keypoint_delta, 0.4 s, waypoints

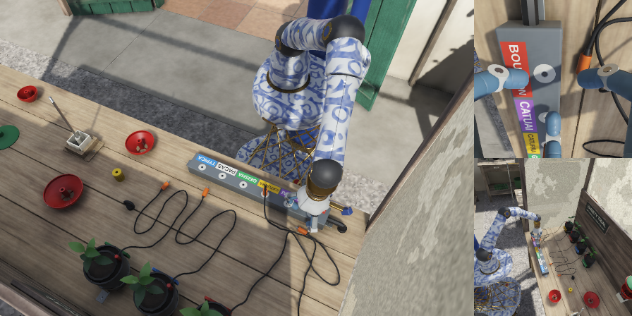R 168 949 435, -4 100 6, -84 0 -54, 54, tips 0 -35 137, 30 18 137, -31 18 137. Base. Camera 1805, -3 83 55, 100 4 0

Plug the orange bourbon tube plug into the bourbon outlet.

R496502491498499492515502522t500505498i495497498m506497498 B500500500
